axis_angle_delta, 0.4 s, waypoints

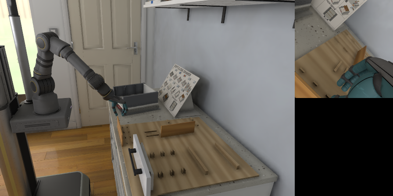R 457 -214 138, 0 1 -100, 100 0 0, 17, tips 13 24 104, 17 54 105, 4 54 105. Base. Camera 351 -1207 627, 23 90 -37, 97 -24 2

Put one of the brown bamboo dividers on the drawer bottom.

position: -0.4 -1.2 -7.3; rotation: -0.65 0.68 -0.33 0.9; gripper: 1.7; thumb: 0.0 0.0 0.0; index: 0.0 0.0 0.0; middle: 0.0 0.0 0.0
base: 0.0 0.0 0.0
